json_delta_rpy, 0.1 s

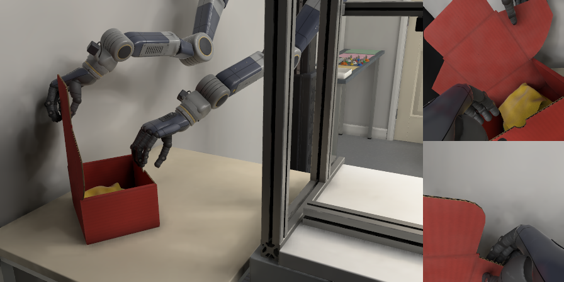R 746 -315 244, 40 6 -92, 44 -89 13, 15, tips 15 32 124, 21 61 125, 4 62 125, -12 62 122, -32 62 109. L 690 -85 145, 29 -18 -94, -80 50 -34, 36, tips 15 -21 124, 21 -72 125, 4 -72 125, -13 -73 122, -28 -75 109. Base. Camera 1452 559 549, -81 -49 -34, -51 86 -3

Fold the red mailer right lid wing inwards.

{"right": {"grip": 0.13}, "left": {"position": {"x": 2.4, "y": -0.1, "z": -3.1}, "rotation": {"roll": 0.0, "pitch": 0.0, "yaw": -0.8}}}
